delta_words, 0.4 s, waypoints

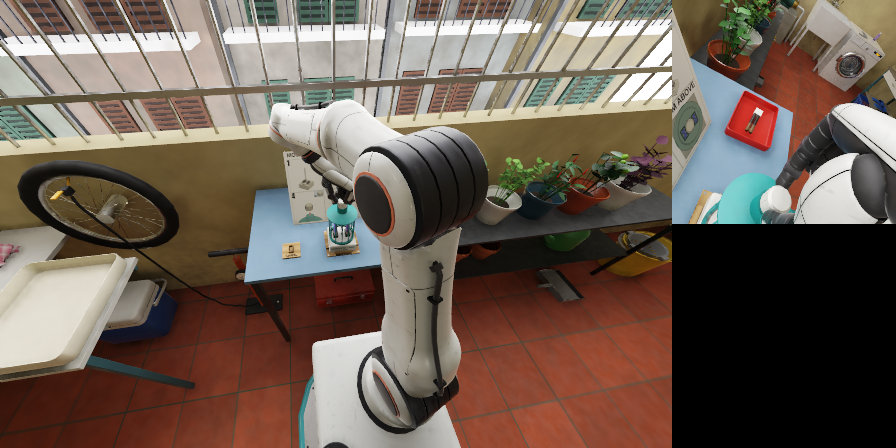R 22 503 546, 0 100 2, 100 0 -5, 13, tips 22 43 176, 22 90 177, 9 64 88, -15 61 79, -31 59 72. Base. Head -9 49. Camera 1615, 0 75 66, 100 0 0

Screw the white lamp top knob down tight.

R right 1 down 2 near 1 tipnear 1 cw 53 close 13t502513497i502487496m500500500r500500500l501499501 B500500500 E500500
